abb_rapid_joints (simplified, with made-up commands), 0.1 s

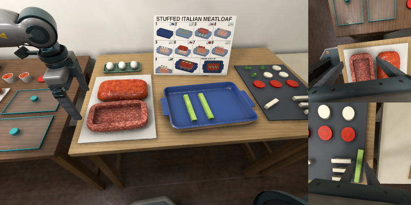R joints 99 73 -114 39 -76 82 -24, 477 -866 49, 0 0 -100, -21 -98 0, 38. L joints 111 43 -107 120 -78 81 -19, 515 196 142, 0 0 -100, 100 -4 0, 128. Torso joints 683. Base. Head -9 49. Camera 131 -14 545, 64 -10 -76, -15 -99 0
T_ROB_R: MoveAbsJ [98.9,73.3,-114.5,38.8,-75.8,81.9,-24.2], v10, fine, tool0;
T_ROB_R: g_MoveTo 38.5;
T_ROB_L: MoveAbsJ [110.8,43.0,-106.6,119.8,-78.0,80.6,-18.8], v10, fine, tool0;
T_ROB_L: g_MoveTo 128.0;
Set_torso [683.3];
Set_base [0.0,0.0,0.0];
Set_head [-8.6,49.5];

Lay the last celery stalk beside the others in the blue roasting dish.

T_ROB_R: MoveAbsJ [98.2,73.5,-114.5,39.1,-75.4,81.2,-24.1], v30, fine, tool0;
